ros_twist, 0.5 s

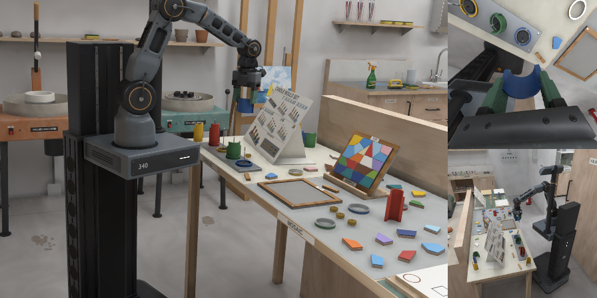R 181 405 1124, -1 -1 -100, 95 32 -1, 55. Base. Camera 1433 -913 1426, -69 67 -27, 69 72 5

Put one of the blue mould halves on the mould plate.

twist: {linear: {x: 0.017, y: 0.030, z: -0.232}, angular: {x: 0.01, y: 0.02, z: 1.11}}
gripper: {position: 0.044}
cmd_vel: {linear: {x: 0.000, y: 0.000}, angular: {z: 0.000}}
